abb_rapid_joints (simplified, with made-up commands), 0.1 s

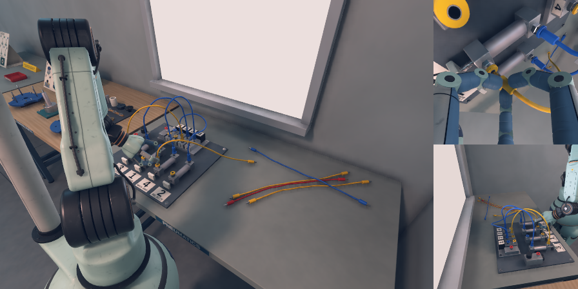R joints -59 37 119 -58 60 158, 318 231 84, 46 -56 -69, 44 -53 72, 11, tips 0 -13 130, 12 6 132, -12 7 131. Torso joints 304. Base. Camera -120 -369 693, 65 46 -60, 57 -82 -1
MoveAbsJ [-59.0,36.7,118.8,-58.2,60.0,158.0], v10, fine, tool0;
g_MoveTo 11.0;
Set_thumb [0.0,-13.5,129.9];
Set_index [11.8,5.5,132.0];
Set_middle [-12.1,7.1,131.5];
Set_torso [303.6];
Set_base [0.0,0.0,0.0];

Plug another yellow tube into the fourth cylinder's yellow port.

MoveAbsJ [-59.1,36.9,118.6,-58.0,59.7,158.1], v20, fine, tool0;
g_MoveTo 0.0;
Set_thumb [0.0,-12.9,130.9];
Set_index [-4.3,1.9,120.1];
Set_middle [3.5,2.4,119.8];
Set_base [0.0,0.1,0.0];
